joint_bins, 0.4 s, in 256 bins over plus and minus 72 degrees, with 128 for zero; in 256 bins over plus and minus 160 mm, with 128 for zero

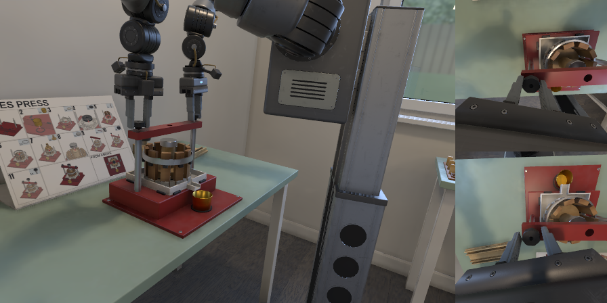R joints 117 8 -119 124 -54 13 -153, 383 -85 1007, -8 0 -100, 8 100 -1, 42. L joints 110 20 -112 118 -68 9 154, 453 141 1009, 1 -1 -100, -55 -84 0, 32. Torso joints 776. Base. Camera 47 845 1174, 22 -94 -27, -96 -25 9

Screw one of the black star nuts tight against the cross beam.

130 127 129 134 127 119 135 98 128 128 128 128 128 128 128 53 128 128 128 128
